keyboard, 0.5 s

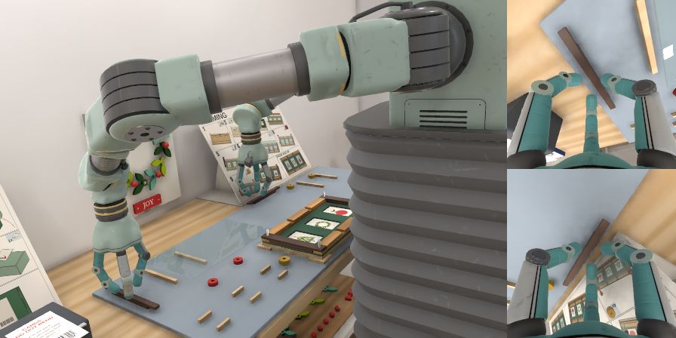R -34 448 1289, 0 100 1, -80 0 60, 32, tips 0 -24 146, 20 12 146, -20 12 146. L -294 449 787, 0 100 -1, 60 1 80, 31, tips 0 24 147, 20 -11 147, -21 -12 147. Base. Camera 492, -3 28 96, 100 9 0

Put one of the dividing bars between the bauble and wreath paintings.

R> a1 f11 x11 thumb 0 10 0 index -4 -2 0 middle 3 -2 0 L> f11 x10 thumb 0 -5 0 index -5 2 0 middle 5 3 0
